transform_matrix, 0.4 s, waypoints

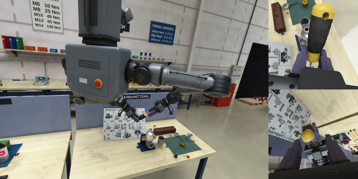R 293 -254 417, -4 69 -72, -97 -19 -13, 52. L 302 -156 326, 34 -62 -71, -94 -27 -22, 28. Base. Camera -579 -428 841, 90 33 -27, 37 -93 9
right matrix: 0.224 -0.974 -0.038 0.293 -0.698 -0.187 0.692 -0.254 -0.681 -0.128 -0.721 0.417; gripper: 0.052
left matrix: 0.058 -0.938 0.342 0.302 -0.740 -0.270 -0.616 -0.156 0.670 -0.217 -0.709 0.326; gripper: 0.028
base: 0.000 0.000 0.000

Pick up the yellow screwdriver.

right matrix: 0.352 -0.936 -0.030 0.309 -0.674 -0.275 0.686 -0.243 -0.650 -0.221 -0.727 0.421
left matrix: 0.047 -0.934 0.354 0.303 -0.725 -0.275 -0.632 -0.158 0.687 -0.227 -0.690 0.336; gripper: 0.000
